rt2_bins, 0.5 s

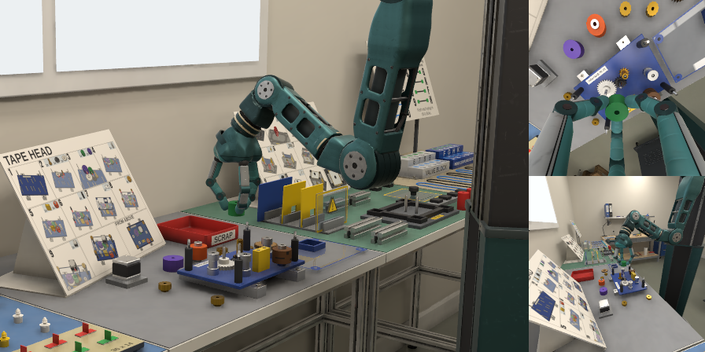R 383 -198 1007, 1 0 -100, -99 14 -1, 28, tips 0 -22 152, 19 11 151, -20 11 152. Base. Camera 201 1552 1401, 7 -98 -19, -100 -8 3

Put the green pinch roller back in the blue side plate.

0 124 124 92 129 128 127 232 128 126 129 131 129 129 125 129 130 128 128 128
